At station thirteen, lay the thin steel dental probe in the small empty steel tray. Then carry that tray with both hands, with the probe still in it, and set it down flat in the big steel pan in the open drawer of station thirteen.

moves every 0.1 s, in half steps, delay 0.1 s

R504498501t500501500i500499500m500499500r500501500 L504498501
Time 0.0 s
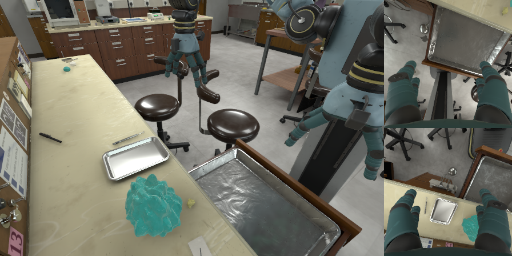C537 R494558401500600500578500438112t519434631i519566631m481566631r481434631e548478450 L566561317500600500422500563112t519566631i519434631m481434631r481566631e634516283

R500498500500496502500t500512500i500488500m500488500r500512500
R496498499499488504500
R486496496496474510500t500511500i500489500m500489500r500511500 L502500500
R477496494496460515500t500510499i500490499m500490499r500510499
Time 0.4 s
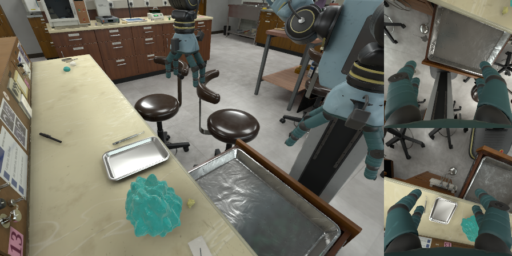C537 R494558400499600500581501441095t519445631i519556632m481556632r481444632e548478450 L566561317500600500422500563112t519566631i519434631m481434631r481566631e634516283

R467494493495444521500t500511500i500490500m500490500r500510500
R459494491494432525500t500511500i500489500m500489500r500511500
R453494488493426529500t500512500i500489500m500489500r500511500
R451494488493424531500t500512500i500489500m500489500r500511500
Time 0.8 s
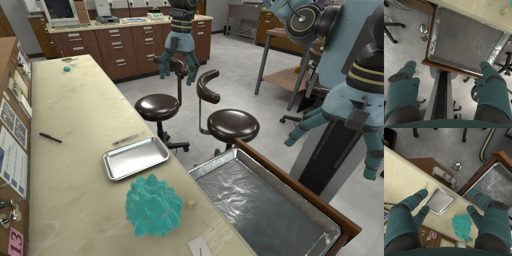C537 R487557399488599494595510471071t519457631i519545631m481545631r481455631e548481452 L566561317500600500422500563112t519566631i519434631m481434631r481566631e634516283

R451496488497422534500t500512500i500489500m500489500r500511500
R451498488500422536500t500512500i500489500m500489500r500511500
R451498488504424539500t500512500i500488500m500488500r500512500
R451500488506426541500t500505500i500488500m500488500r500512500
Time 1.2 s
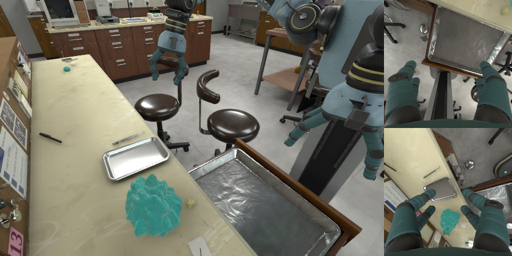C537 R477557396474595482594529516044t519472631i519532632m481532632r481468632e547486456 L566561317500600500422500563112t519566631i519434631m481434631r481566631e634516283

R451500488509428544500t500506500i500494500m500494500r500506500
R453502488511428544500i500494500m500494500r500506500
R453504488513430547500t500505499i500494498m500494498r500506498
R451504488517432547500t500510497i500484495m500484495r500516495
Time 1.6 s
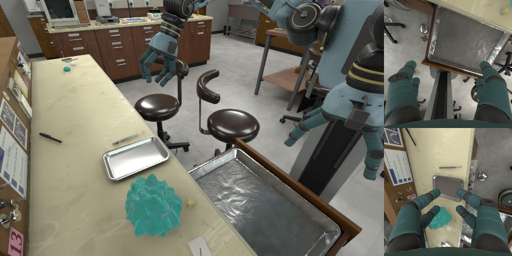C537 R468557394461588473569548555028t519479631i519523632m481523632r481477632e546491459 L566561317500600500422500563112t519566631i519434631m481434631r481566631e634516283

R451506490518434550500t500499500i500498500m500498500r500502500
R451508488522436552500t500497501
R453510490524438554500
R451510488525440557500
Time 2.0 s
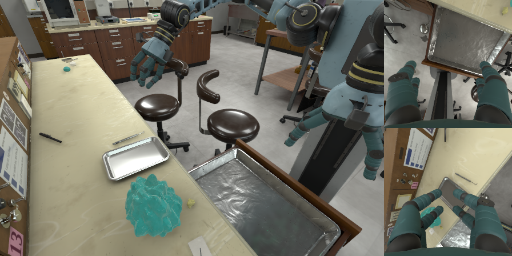C537 R459558391449578464526554580022t519480631i519518631m481518631r481482631e544496460 L566561317500600500422500563112t519566631i519434631m481434631r481566631e634516283

R451510490527444557500
R451512488529446557500
R451514490531448560500
R451516488533450562500
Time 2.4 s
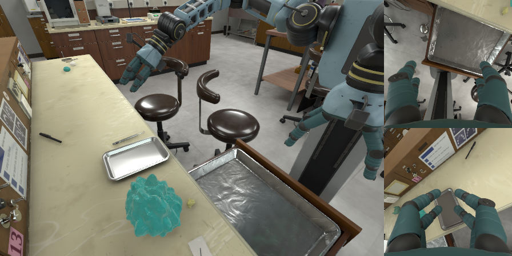C537 R449560389439566456480541589024t519480631i519520631m481520631r481480631e541500459 L566561317500600500422500563112t519566631i519434631m481434631r481566631e634516283

R455516491533456560500
R459514491530462553500
R469510493524468542500
R477508494517476531500
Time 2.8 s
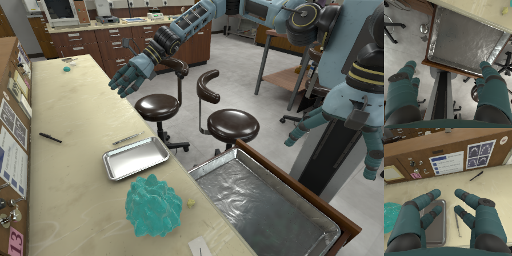C537 R441563387431552449447511584024t519480631i519520631m481520631r481480631e537504457 L566561317500600500422500563112t519566631i519434631m481434631r481566631e634516283

R486504498509486520500
hold
hold
hold
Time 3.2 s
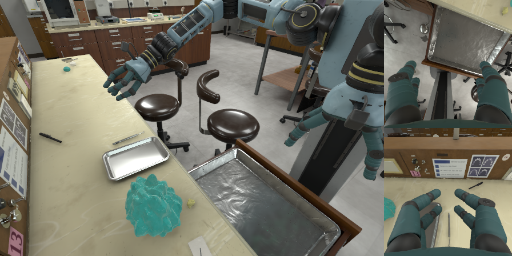C537 R438564386430547446439500579024t519480631i519520631m481520631r481480631e535507456 L566561317500600500422500563112t519566631i519434631m481434631r481566631e634516283

hold
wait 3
R508496499
hold
hold
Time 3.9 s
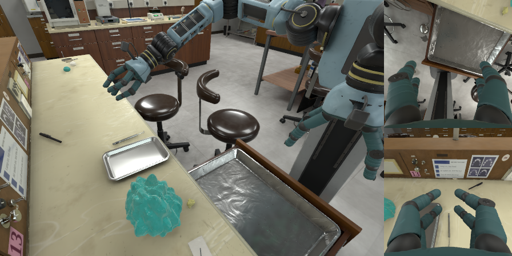C537 R438564386430547446439501580024t519480631i519520631m481520631r481480631e535508456 L566561317500600500422500563112t519566631i519434631m481434631r481566631e634516283

hold
hold
R504502501 L504502501
R504512501e498516500 L504512501e498514502
R504526501e498530500 L504526501e498528502
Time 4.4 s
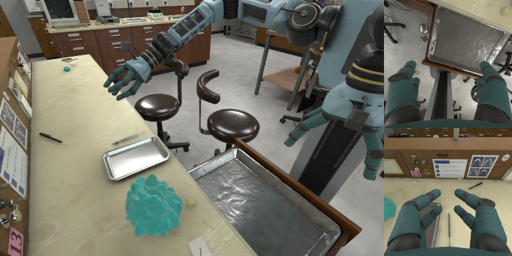C537 R438564386430547446439501580024t519480631i519520631m481520631r481480631e535508456 L566562317500600500422500563112t519566631i519434631m481434631r481566631e634516283

R504542501e498546500 L502544498e498542502
R504554499e498558500 L502554498e500550500
R504556499e498560500 L502558500e500554502
R504556499e498560500 L504556501e498556502
